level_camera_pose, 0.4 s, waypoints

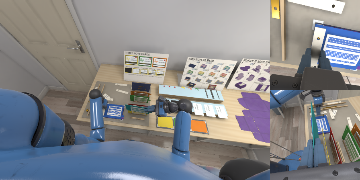R 75 608 243, -81 57 14, 14 -6 99, 5. L -261 795 332, 0 100 0, 99 0 -13, 21. Base. Head 11 57. Camera 860, 0 84 54, 100 0 0
R519652311419557514514494599005 L435699333500600500599500487021 B500500500 E500500

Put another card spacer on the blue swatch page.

R519652311419557513513495599000 L435705333500600500599500486000
